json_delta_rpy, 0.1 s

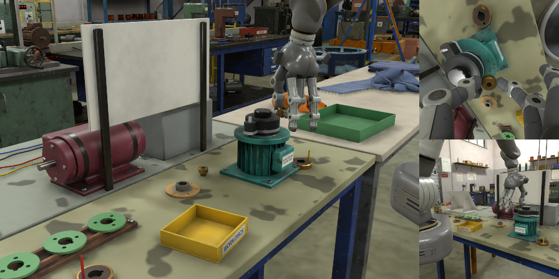R 550 190 216, 22 9 -97, -97 -8 -23, 23, tips 0 -25 175, 30 96 176, 0 22 178, -30 96 176. Camera -474 720 495, 91 -29 -31, -30 -95 1

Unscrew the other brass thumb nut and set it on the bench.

{"arm": {"position": {"x": -8.2, "y": -15.6, "z": -15.0}, "rotation": {"roll": 1.4, "pitch": -0.2, "yaw": -3.5}, "grip": 0.06}}
